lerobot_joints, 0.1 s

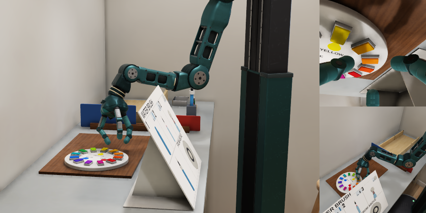R joints -7 12 91 5 -68 -132, 511 141 75, 2 56 -83, -86 44 28, 53, tips 0 -36 152, 31 18 152, -29 17 152. Torso joints 731. Camera 887 1880 567, -28 -94 -21, -96 29 1
{"j1.pos": -6.6, "j2.pos": 12.1, "j3.pos": 91.2, "j4.pos": 5.1, "j5.pos": -68.1, "j6.pos": -132.0, "grip.pos": 36, "thumb_x.pos": 0.0, "thumb_y.pos": -36.0, "thumb_z.pos": 152.3, "index_x.pos": 30.5, "index_y.pos": 17.6, "index_z.pos": 152.2, "middle_x.pos": -29.0, "middle_y.pos": 16.7, "middle_z.pos": 151.7, "t1.pos": 731.1}

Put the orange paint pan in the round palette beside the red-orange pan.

{"j1.pos": 2.2, "j2.pos": 10.7, "j3.pos": 96.8, "j4.pos": 12.8, "j5.pos": -73.1, "j6.pos": -139.5, "grip.pos": 46, "thumb_x.pos": 0.0, "thumb_y.pos": -42.1, "thumb_z.pos": 152.2, "index_x.pos": 36.8, "index_y.pos": 21.3, "index_z.pos": 152.1, "middle_x.pos": -35.6, "middle_y.pos": 20.9, "middle_z.pos": 152.3, "t1.pos": 731.1}
